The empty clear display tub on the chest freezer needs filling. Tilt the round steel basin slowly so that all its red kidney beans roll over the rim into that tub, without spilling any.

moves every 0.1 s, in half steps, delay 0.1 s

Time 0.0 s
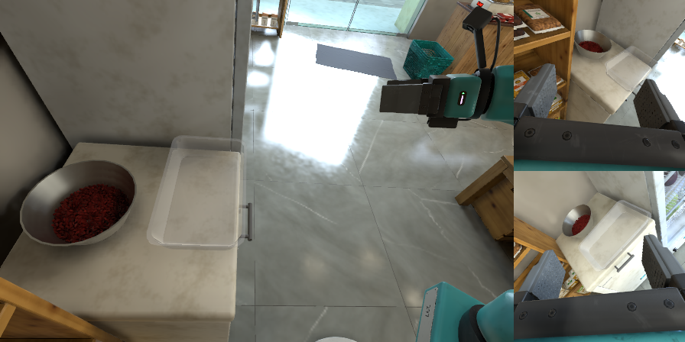C550 R558556341416537541553534578094 L494567217439515578578492562094

hold
R493502499501498499500
R483504498503496497500
R464510498504490496500
R447518496507484493500
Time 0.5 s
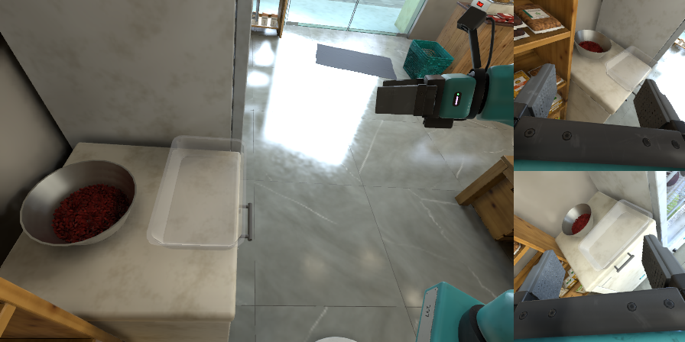C550 R554558341416538538550531580094 L494567217439515578578492562094

R429524492511480491500
R415530490514476488500
R406536488514474488500
R403538485514472488500
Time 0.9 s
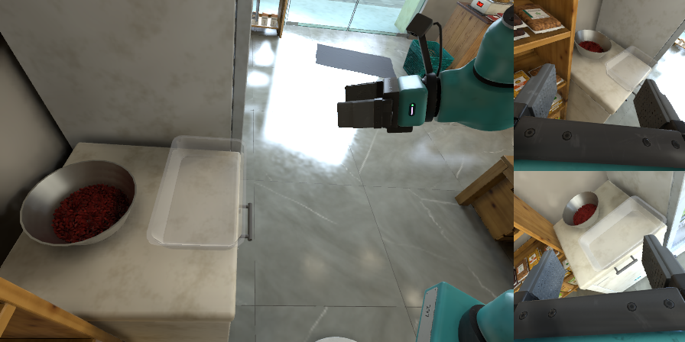C550 R533566338413543525535519592094 L494567217439515578578492562094

R407540483514472488500
R406542482514472488500
R408544482515474489500
R408546482515474489500
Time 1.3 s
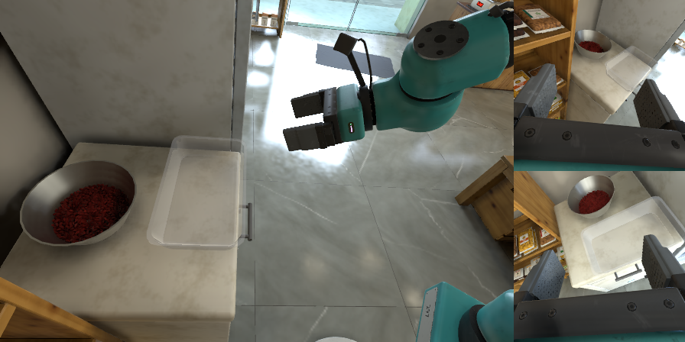C550 R513575335414549512517506598094 L494567217439515578578492562094

R408548479515474489500
R410550478515474489500
R415550477514474491500
R414552479514474491500
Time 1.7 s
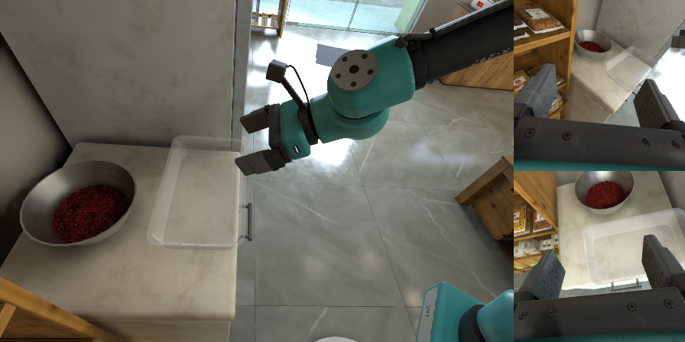C550 R496585331416554502500496600094 L494567217439515578578492562094

R414554479517474491500
R415556477517474491500
R418556477517476491500
R418560480517476491489
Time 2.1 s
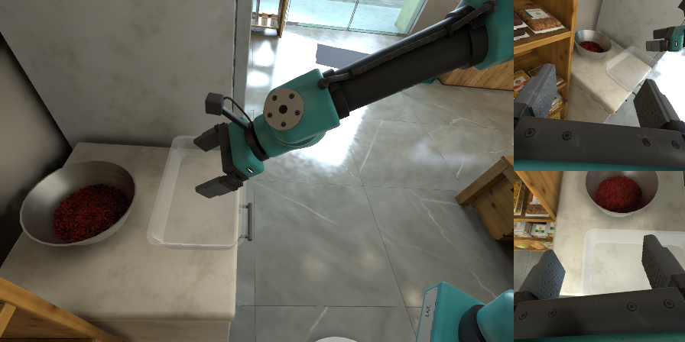C550 R478598326421560492479485597094 L494567217439515578578492562094

R418560480518476492500
R418562483519478493483
R418562483521478492500
R421564485522478493486
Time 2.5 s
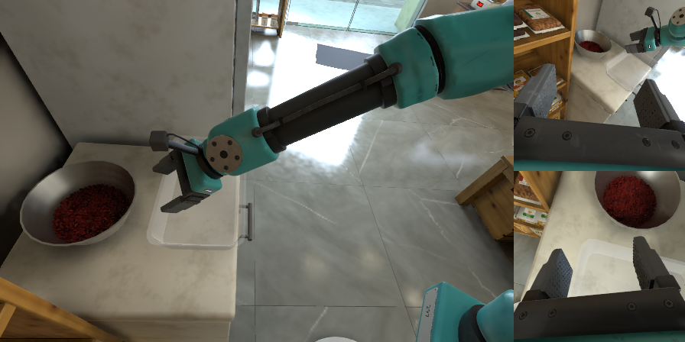C550 R461612322427567487461474588072 L494567217439515578578492562094

R421562485524478495500
R422562488524478495500
R427556491522482496500
R436548496521486498500
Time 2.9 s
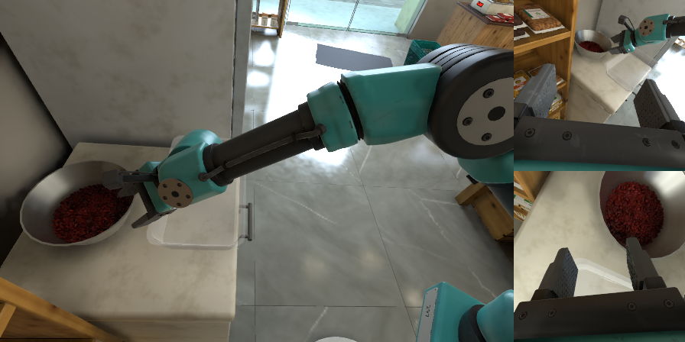C550 R443627319433573489445461574060 L494567217439515578578492562094

R452534497518488498500
R470522500511492499500
R483510501506496500500
hold
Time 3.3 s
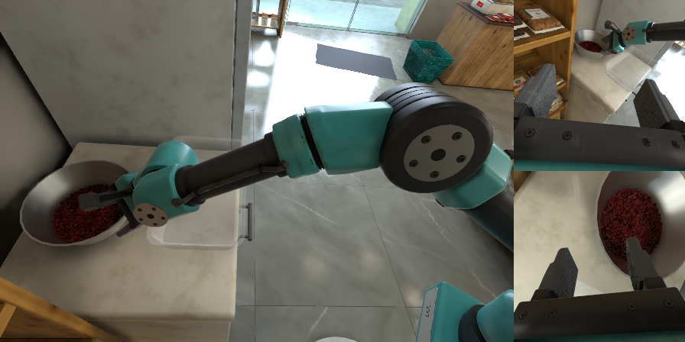C550 R437631319434575490441457568060 L494567217439515578578492562094

hold
hold
R500502500
R496510499
R490522499
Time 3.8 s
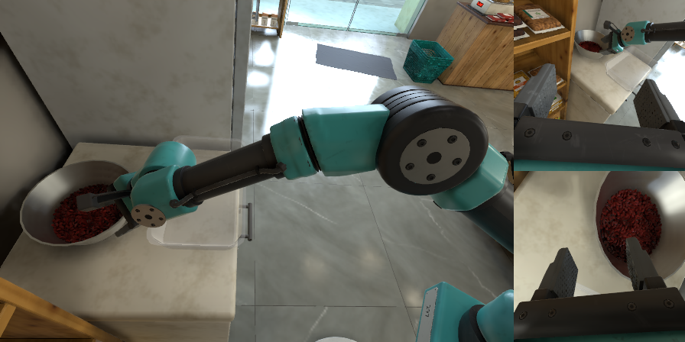C550 R437631319434575491441456568060 L494567217439515578578492562094

R482536499
R473546497
R467554495
R466550496
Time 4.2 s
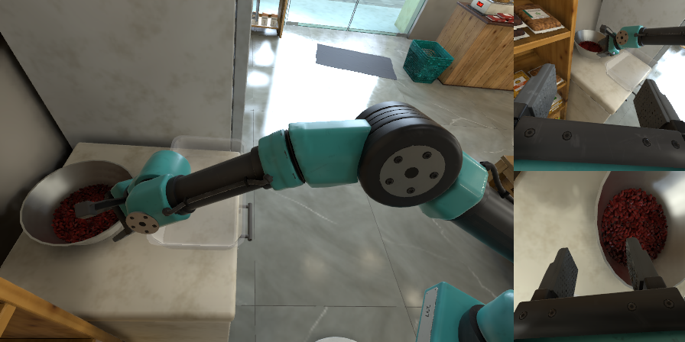C550 R432640319434575490441457568060 L494567217439515578578492562094

R467548497
R469542496
R471536496
R476528497501500501488
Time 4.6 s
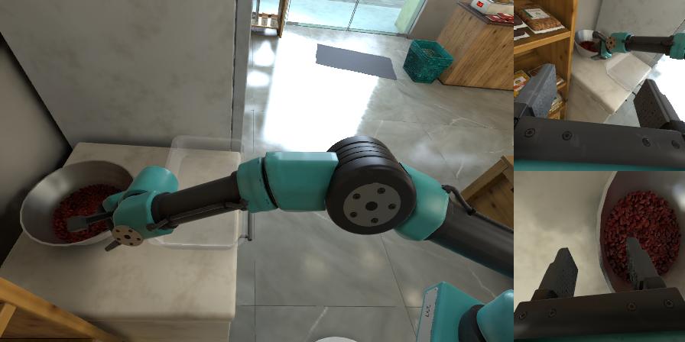C550 R425650318434575490441457568060 L494567217439515578578492562094

R483520498
R490512499
hold
hold
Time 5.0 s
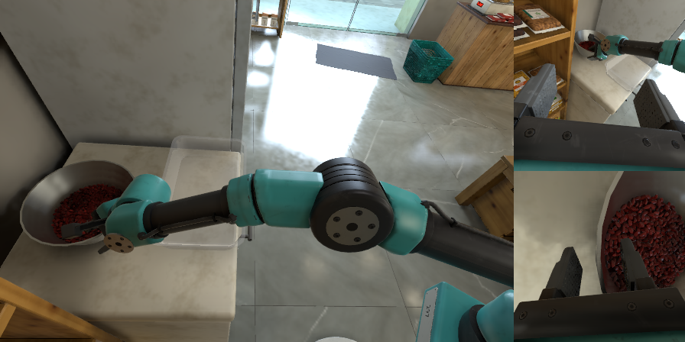C550 R422653317434575491441456568048 L494567217439515578578492562094

R500500500500500500460
R500500500500500500460
R500500500500500500461
hold
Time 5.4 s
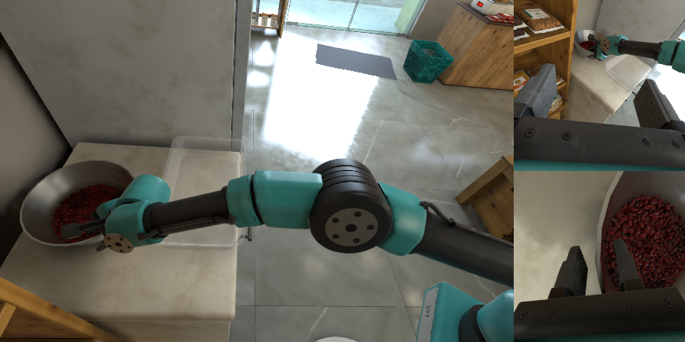C550 R422653318434575491441456568026 L494567217439515578578492562094

hold
hold
R500502500500500500500
hold
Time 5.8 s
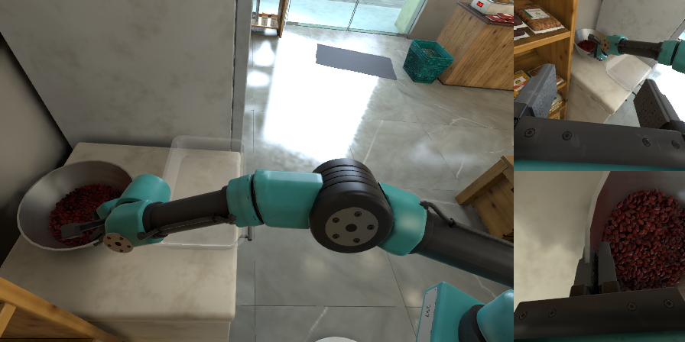C550 R422653317434575490441457568003 L494567217439515578578492562094

R499500501
hold
hold
R499496501
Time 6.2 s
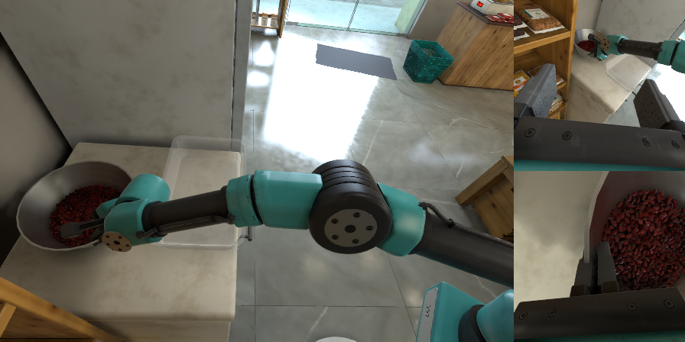C550 R422653317435575490440458568003 L494567217439515578578492562094

R499490501
R499480501
R497468500
R499460501
R500450500504500504500
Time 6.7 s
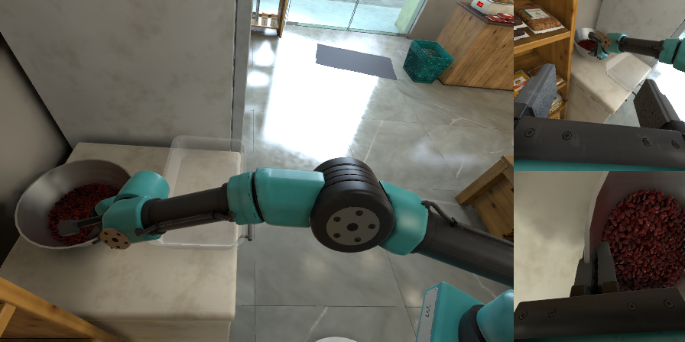C550 R422650317435575490440458568003 L494567217439515578578492562094

R499448501
R499454501506500505500
R500466503
R500476500
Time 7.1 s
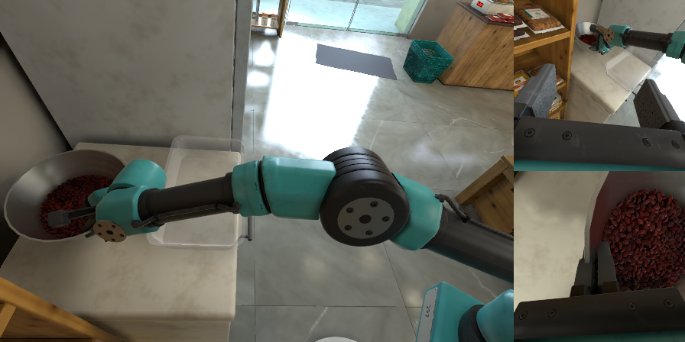C550 R422640317434575491441456568003 L494567217439515578578492562094

R499488501
hold
hold
hold
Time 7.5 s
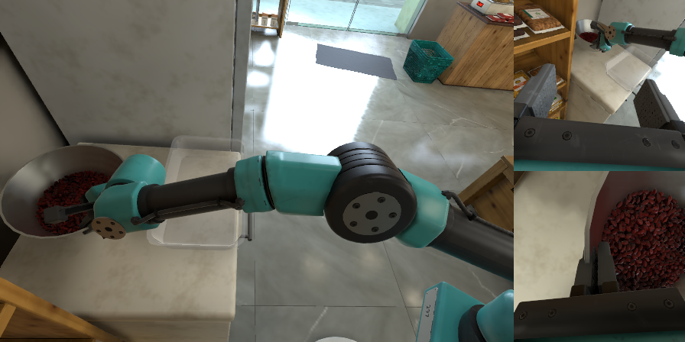C550 R422638317434575491441456568003 L494567217439515578578492562094

hold
hold
R497496503
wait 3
R501488501
R507478501
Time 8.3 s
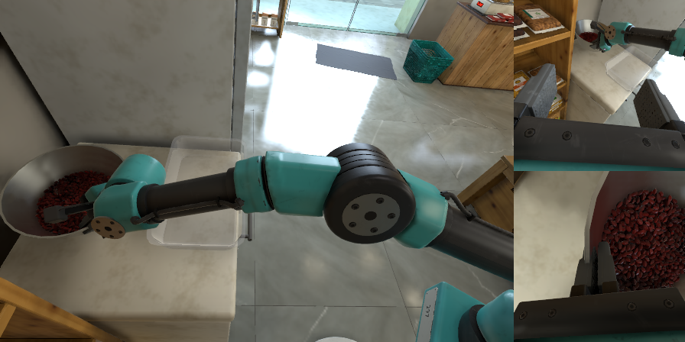C550 R422638317434575491441457568003 L494567217439515578578492562094

R516464501
R524456500
R538444500
R551442497
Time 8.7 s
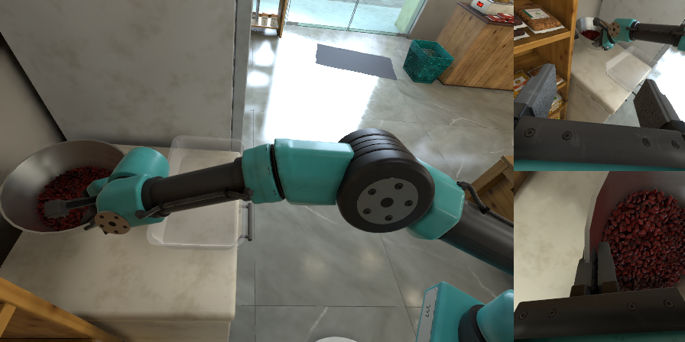C550 R426631317434575491441456568003 L494567217439515578578492562094

R565444497
R573454496502498504500
R582462496497498503500
R583468494490498502500
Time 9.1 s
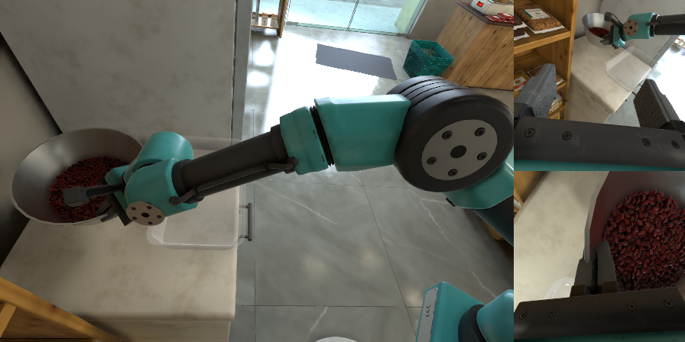C550 R441620316433574490441456568003 L494567217439515578578492562094

R585472493485498502500
R586474494480500501500
R588476496477500501500
R585480496473498503500
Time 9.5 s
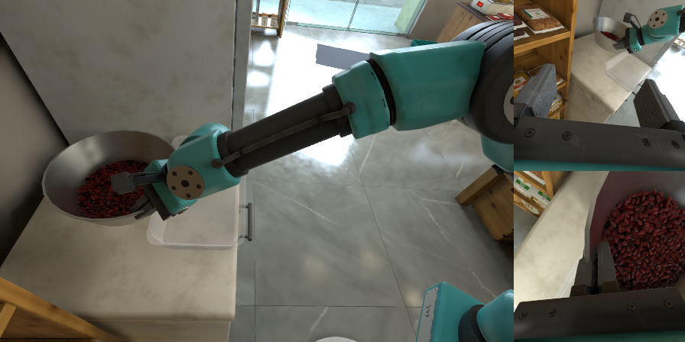C550 R462614314434571477441469574003 L494567217439515578578492562094

R578482498473498503500
R572484498472500501500
R569484498472500501500
R565484500470498503500
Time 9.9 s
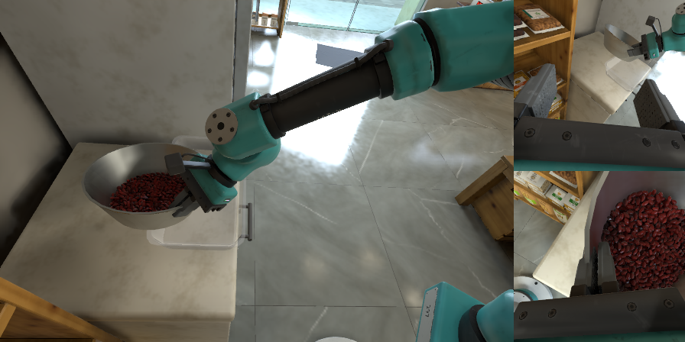C550 R476611313434565463440484579003 L494567217439515578578492562094

R560482503472498504500
R554484506473500503500
R544486505479500502500
R534490504483500504500
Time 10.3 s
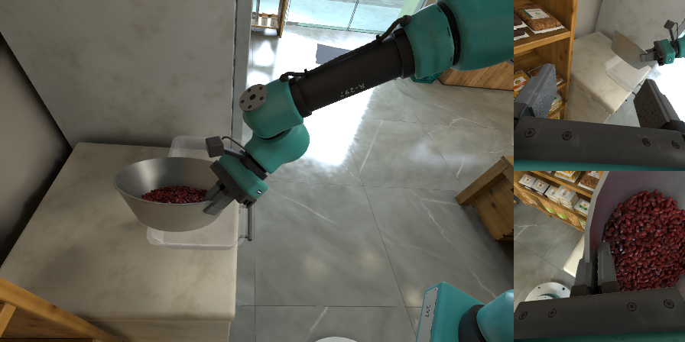C550 R489608314434556450440502580003 L494567217439515578578492562094

R523492502487500505500
R514494502492500503500
hold
hold
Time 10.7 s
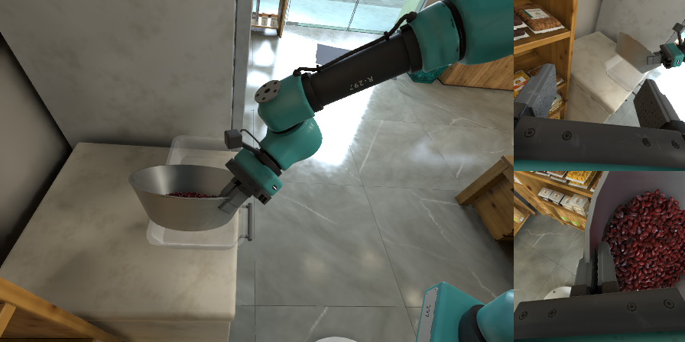C550 R494607314434551445440509580003 L494567217439515578578492562094

hold
R500496503500500503500
hold
R499494504497500503500
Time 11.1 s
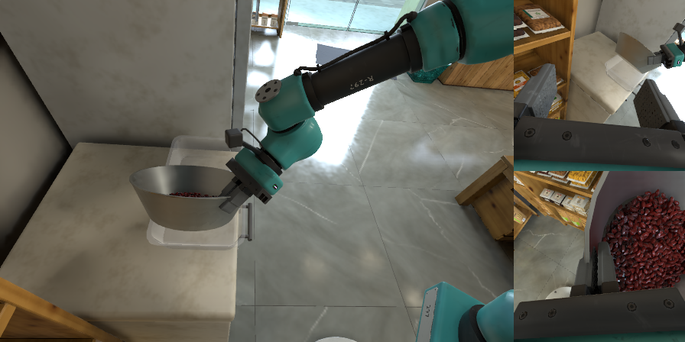C550 R494607314434551444440509579003 L494567217439515578578492562094

R496492507493502505500
R494488513489504503500
R491482519483506504500
R488480525479506505500
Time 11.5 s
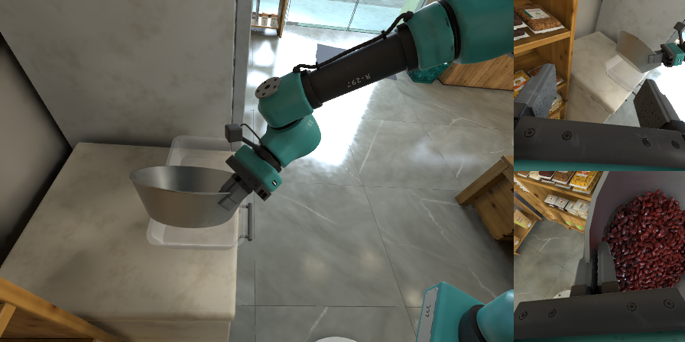C550 R493605316433546442442515580003 L494567217439515578578492562094

R489482527479506505500
R490482526479506502500
R491482527480506504500
R493484529479508505500
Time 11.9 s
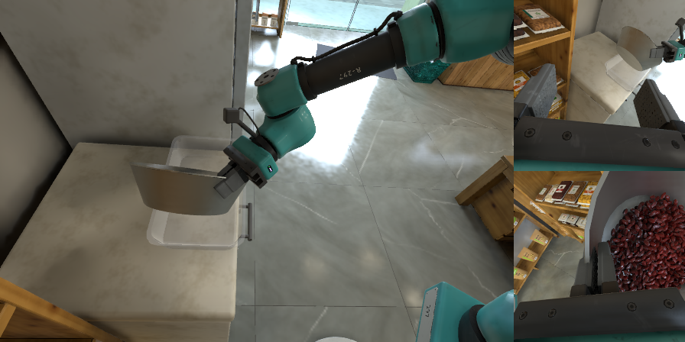C550 R490602321430535438445529578003 L494567217439515578578492562094

R494484530479506505500
R496484529482506505500
R494482527482506505500
R497482527485504505500
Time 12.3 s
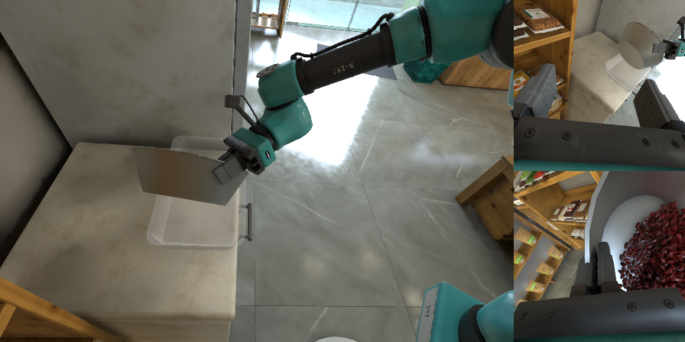C550 R489598328426524437448539576003 L494567217439515578578492562094

R498482526485504505500
R498482523486504506500
R498486520487504505500
R499488518489504503500
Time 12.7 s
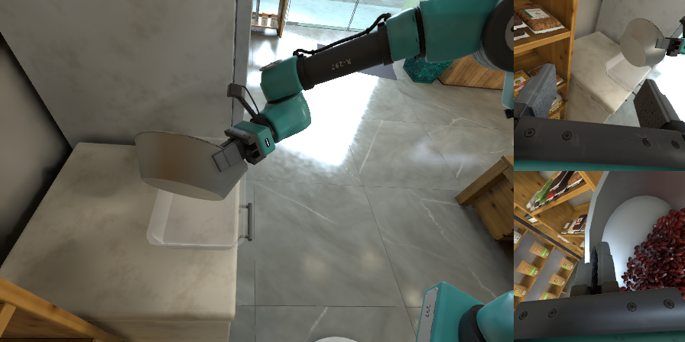C550 R488595333424515437450548572003 L494567217439515578578492562094

R499488518490504505500
R499490518489504506500
R499488518489504506500
R499490518489502503500
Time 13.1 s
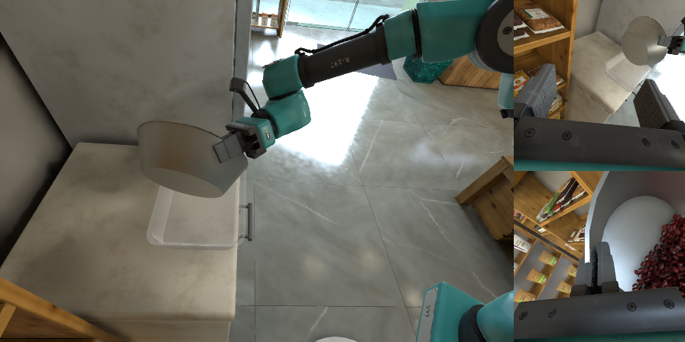C550 R488593337422509438451553569003 L494567217439515578578492562094

R499490516489502503500
R501492511489504506500
R502492510489504506500
R500492508490502505500
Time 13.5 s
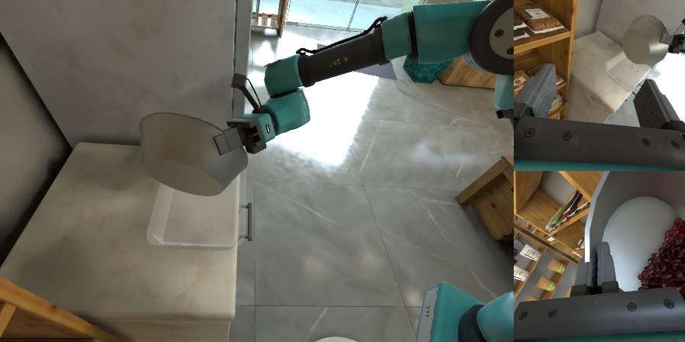C550 R488592340420502439452558566003 L494567217439515578578492562094

R500492508490502505500
R502492507489504506500
R503494508489504506500
R503494508489502506500
